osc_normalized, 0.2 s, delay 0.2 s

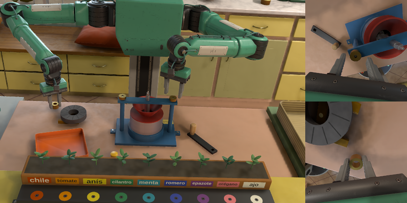R 415 -422 804, 1 -1 -100, 52 -85 1, 30. L 570 97 994, -1 1 -100, -47 -88 0, 50. Base. Camera 1823 -74 1791, -83 6 -56, 3 100 6

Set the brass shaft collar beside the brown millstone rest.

[-0.003, 0.001, -0.007, 0.000, 0.000, 0.000, 0.99, -0.001, 0.002, 0.000, 0.000, 0.000, 0.000, 0.08, 0.000, 0.000, 0.000]
